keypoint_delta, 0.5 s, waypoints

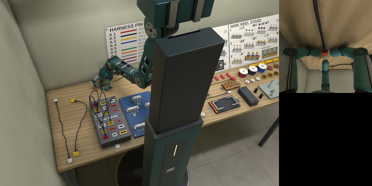R -233 1138 1060, -43 87 -25, 5 -25 -97, 26, tips 0 -21 136, 18 11 136, -19 11 136. Base. Camera 1924, 1 75 67, 100 -2 0

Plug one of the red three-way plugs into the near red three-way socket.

R500503500501497488500503511t500508500i493496500m507496500
